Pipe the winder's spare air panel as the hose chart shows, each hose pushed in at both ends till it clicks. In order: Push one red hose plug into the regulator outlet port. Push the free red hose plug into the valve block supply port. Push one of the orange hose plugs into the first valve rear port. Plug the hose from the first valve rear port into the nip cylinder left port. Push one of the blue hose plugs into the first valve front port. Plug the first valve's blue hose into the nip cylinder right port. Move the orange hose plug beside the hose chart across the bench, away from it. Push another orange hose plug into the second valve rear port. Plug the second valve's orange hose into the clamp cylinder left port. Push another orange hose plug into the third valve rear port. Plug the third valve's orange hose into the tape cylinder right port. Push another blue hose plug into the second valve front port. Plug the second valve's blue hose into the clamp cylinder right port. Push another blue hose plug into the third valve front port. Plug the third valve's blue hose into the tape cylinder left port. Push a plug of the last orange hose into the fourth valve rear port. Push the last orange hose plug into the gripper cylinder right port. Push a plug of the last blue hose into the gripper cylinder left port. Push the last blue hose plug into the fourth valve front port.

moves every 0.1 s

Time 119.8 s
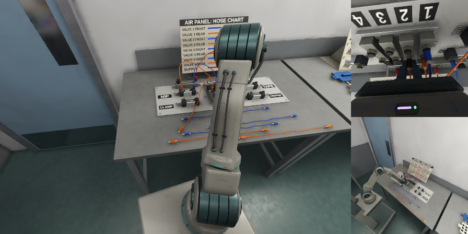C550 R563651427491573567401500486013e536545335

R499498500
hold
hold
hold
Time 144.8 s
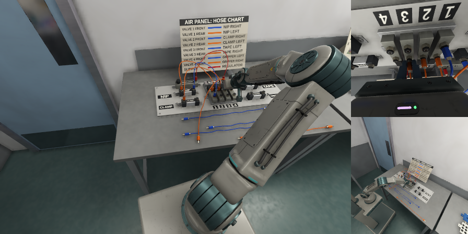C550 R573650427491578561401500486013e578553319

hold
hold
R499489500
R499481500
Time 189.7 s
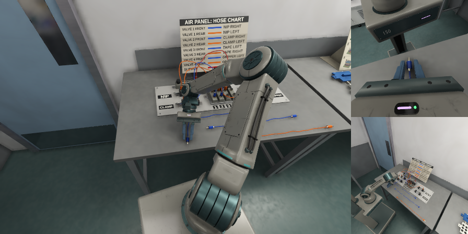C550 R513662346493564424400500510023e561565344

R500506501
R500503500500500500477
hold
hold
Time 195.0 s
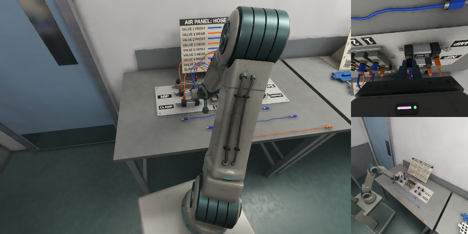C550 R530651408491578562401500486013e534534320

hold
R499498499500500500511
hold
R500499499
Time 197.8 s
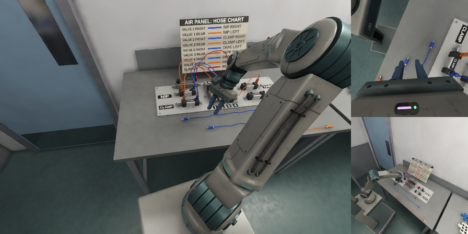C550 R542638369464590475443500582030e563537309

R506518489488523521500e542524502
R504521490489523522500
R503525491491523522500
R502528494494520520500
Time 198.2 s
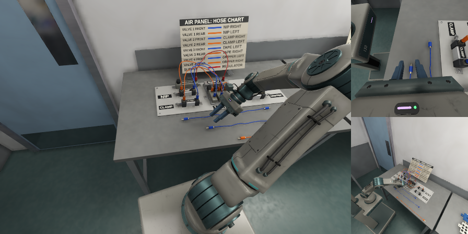C550 R543645365434573479469500595030e580547309

R502528496497512512500
R500524498
R499513499500501500500
hold
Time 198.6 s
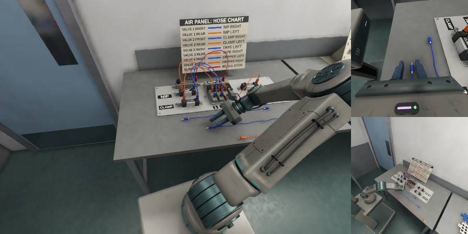C550 R544654364425564485480500598030e588555311

R501500500
hold
hold
R500508503500503500493
R499516505500505500500
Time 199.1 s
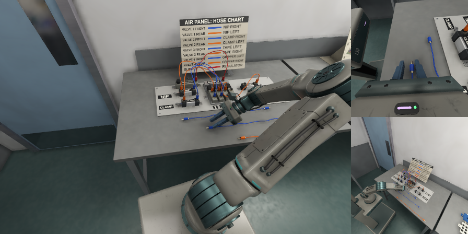C550 R544655365425564486481500598023e588556311

R499520505500504500500
R499518502
R499515500e507511504
R500511500
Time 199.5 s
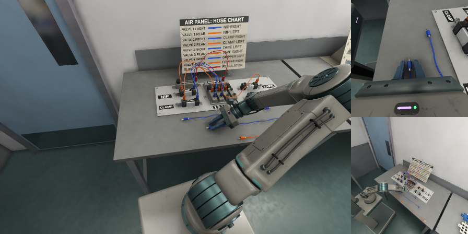C550 R543663366424564489485500599023e591560313

R501506500
R501503500500500500477
hold
hold
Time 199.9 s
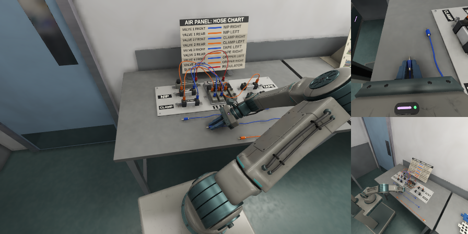C550 R544663367424564489485499599013e592562313

hold
hold
hold
R501489499499498497500
R502473500500495494500
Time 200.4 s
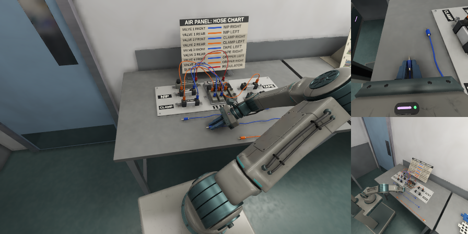C550 R544662366424564488484500599013e591560313

R503460504503488487500
R506458507505481481500
R509461510508476478500e457465498
R512467512510475477500e462472496
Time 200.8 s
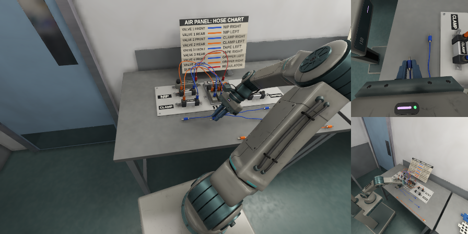C550 R546646369446581478462499592013e575545312

R514473513511476478500
R516478516513476479500
R517483518515476481500
R519487518517476482500
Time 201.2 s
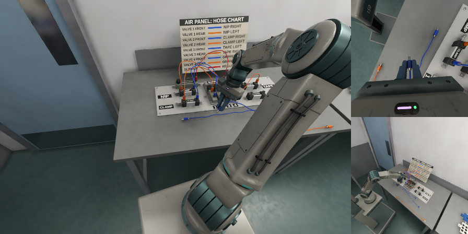C550 R552637375479596482433500574013e563537309

R519491519518476484500
R519494519519475485500
R520497520521476487500
R521499520522476489500e496491481
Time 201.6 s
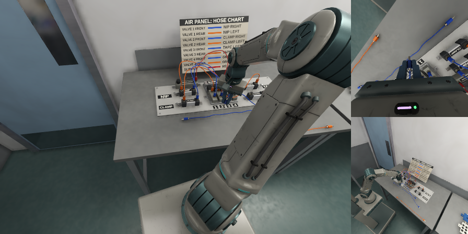C550 R560635382503600506412500547013e556532303

R521500521523476491500e503494481
R521500522524476493500e510498482
R521501525525476495500
R521501528525476497500
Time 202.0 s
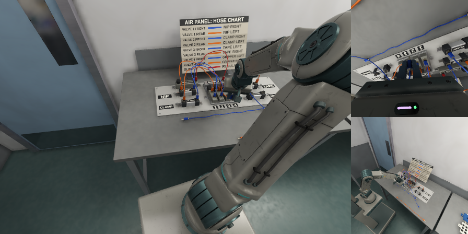C550 R569635392506591540401500515013e560531297

R520502535524476499500
R517502542522479501500
R509507543514487502500
R501514539506495501500
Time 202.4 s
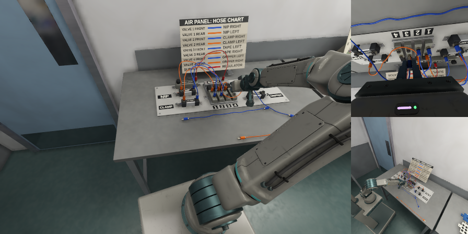C550 R575636407491576564401500487013e581543296

R495519529
R497520518
R500514507
R500506502
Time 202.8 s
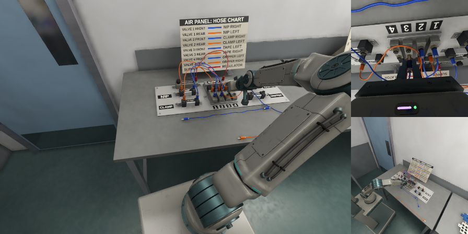C550 R574643416491576565401500486013e582548306

hold
hold
hold
R500505501
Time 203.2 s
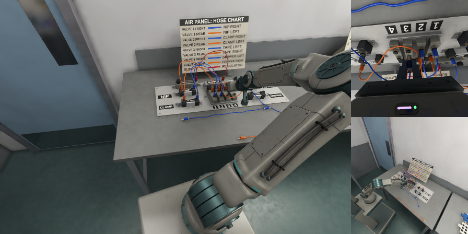C550 R574643416491576565401500486013e582547306

R501509502
R501511502
R500511501
R500510500
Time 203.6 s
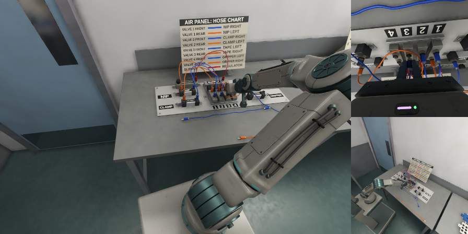C550 R574647417491576565401500486013e582549309

R500510500
R499511499
R499514499
R499516499
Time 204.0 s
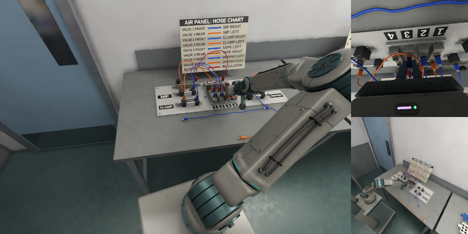C550 R575650417491574566401501486013e582550311

R499520500
R499518500
hold
hold
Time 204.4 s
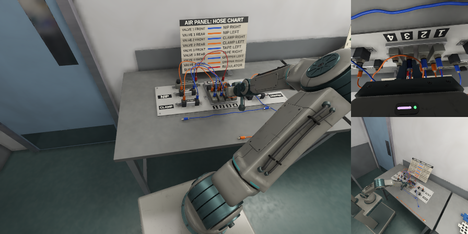C550 R575651417491573567401501486013e582550312

R500507499
R500500499
R499498499
hold
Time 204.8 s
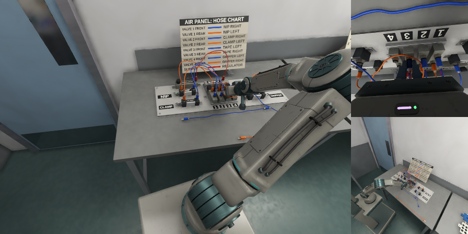C550 R574650416491576565401500486013e582550310

hold
R499498499500499500511
hold
hold
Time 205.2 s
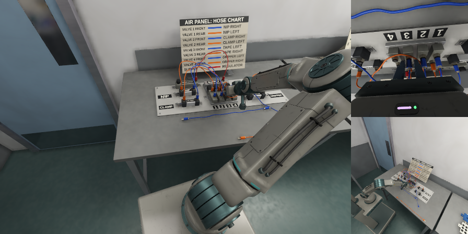C550 R574650416491575565401500486024e582550310

hold
hold
hold
R501489491500500500506
R502477480
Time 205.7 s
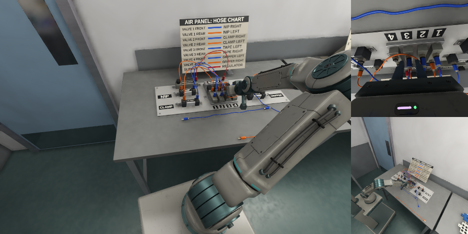C550 R575648414491576565401500486030e583549308

R505467466
R508469458498499500500
R524477458491493499500
R541486463483485497500e542527459
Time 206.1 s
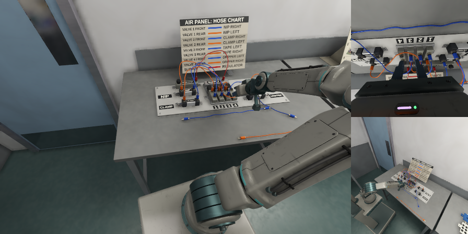C550 R581636398489581558402501480030e586544290

R553493473478480495500e541536483
R553497482476478492500e528532509
R548498489476477490500
R547499491476477488500
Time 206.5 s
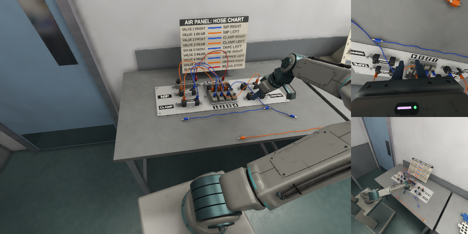C550 R602634391486596526413500451030e598557289

R547500492477478486500
R546500494479478484500
R546500494480477482500
R548501494481477481500
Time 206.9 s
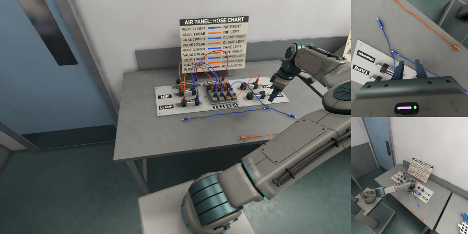C550 R620634388504600496433500426030e597562304

R550501494483478480500e495510525
R553502493486478479500e498509517
R552504493489481481500
R547505494492485485500
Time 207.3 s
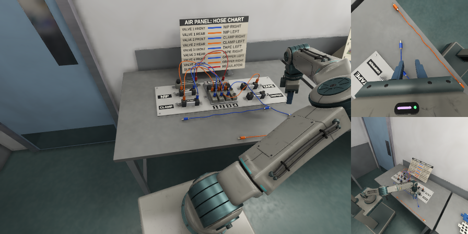C550 R641636385532593484456500410030e596565312

R536508496495492491500
R526511497
R513509499500499498500
hold
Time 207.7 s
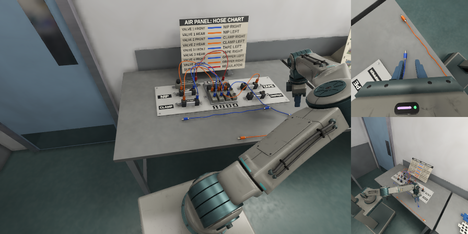C550 R650639384539591483460500408030e597569313

R500500500
hold
R502502500499500499493
R509511501497502493500
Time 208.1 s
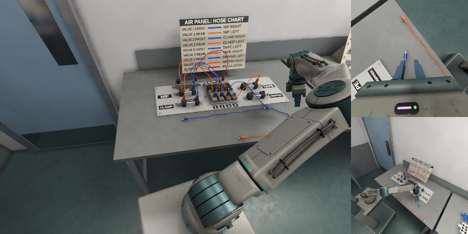C550 R650640384540590483460500408023e597569313

R516522503494505486500
R519531505490507481500e494527532
R516533505489507478500e492533537
R511533503490506480500e491533535
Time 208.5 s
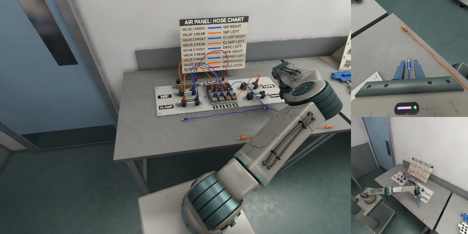C550 R657652385559574467452500412023e595578325

R506530502492505483500e492531528
R503525501495503490500
R501521500
R500514500
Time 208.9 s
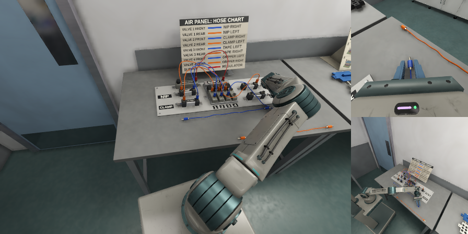C550 R659662386565565460448500414023e593588333

R499510500
R500506500
R500503500500500500477
hold
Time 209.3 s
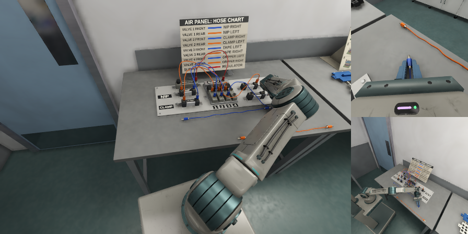C550 R659664386565564461448500414014e593590334

hold
hold
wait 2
R500501500500500500510
R500501500500500500509
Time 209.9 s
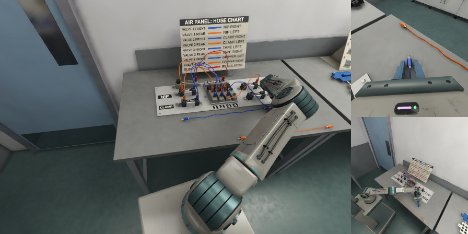C550 R659664386566564461448500414023e593590334

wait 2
R500500500
hold
R501499499
R503499498
R503500498
